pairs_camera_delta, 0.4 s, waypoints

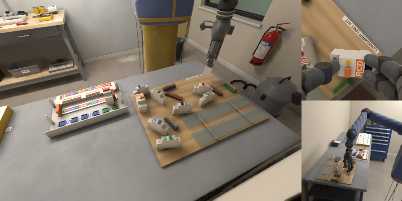R 298 -204 662, 3 71 71, 44 -64 62, 39, tips 0 -31 176, 15 30 178, -15 30 178. Base. Camera 1337, -3 -70 -71

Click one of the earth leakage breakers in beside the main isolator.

position x=-91 y=-8 z=-44 rotation rx=+0.0 ry=-4.6 rz=-4.2 grip=-15 thumb thumb_x=+0 thumb_y=+28 thumb_z=-11 index index_x=+0 index_y=-23 index_z=-7 middle middle_x=+0 middle_y=-22 middle_z=-7 | base forward=+0 left=+0 turn_left=+0.0
